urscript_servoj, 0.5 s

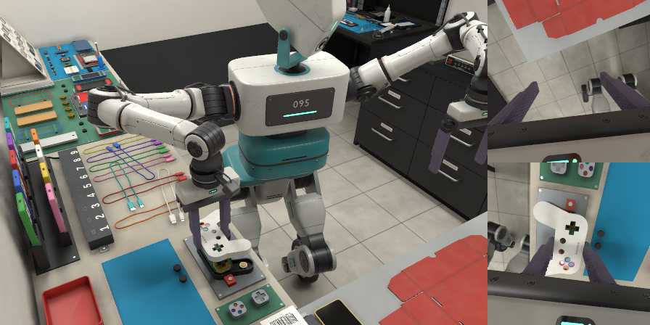R joints 129 62 -117 106 -71 93 28, 422 -325 89, 0 0 -100, 22 -98 0, 57. L joints -30 132 44 97 126 -91 33, 429 313 175, 0 0 -100, 0 -100 0, 128. Torso joints 210. Base. Camera 1082 -444 766, -78 23 -57, 28 96 0
servoj([2.2433, 1.0792, -2.0429, 1.8565, -1.2450, 1.6160, 0.4900]) # right
rq_move(142) # right
servoj([-0.5173, 2.2985, 0.7666, 1.6904, 2.1957, -1.5949, 0.5800]) # left
rq_move(0) # left
set_torso([0.210])
set_base([0.000, 0.000, 0.0000])

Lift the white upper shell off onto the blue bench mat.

servoj([2.2180, 1.1743, -2.0363, 1.6332, -1.3258, 1.6961, 0.1968]) # right
rq_move(161) # right
set_base([0.000, 0.000, -0.0001])
